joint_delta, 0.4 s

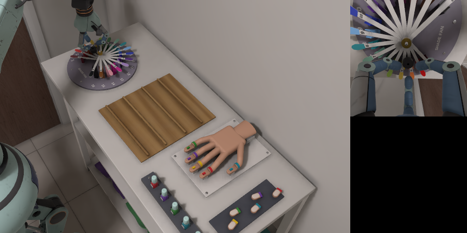R joints -37 48 77 -6 49 -112, 468 365 868, 0 1 -100, -89 46 0, 33, tips 0 -25 133, 21 12 133, -21 12 132. Torso joints 281. Base. Camera 70 -758 1829, 37 52 -77, 82 -57 0

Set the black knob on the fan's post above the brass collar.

R502509497500494500499t500500501i500500500m499500500 B500500500
